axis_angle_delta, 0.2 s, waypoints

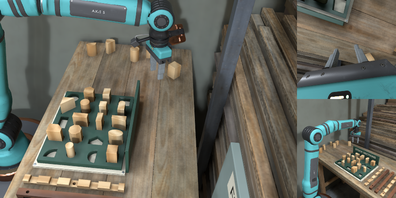R 723 29 134, 0 0 -100, -46 89 0, 49. Camera 695 -863 791, 0 75 -67, 100 3 4

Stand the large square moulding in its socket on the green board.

position: 3.3 6.5 -0.2; rotation: 0.03 -0.01 1.00 7.5
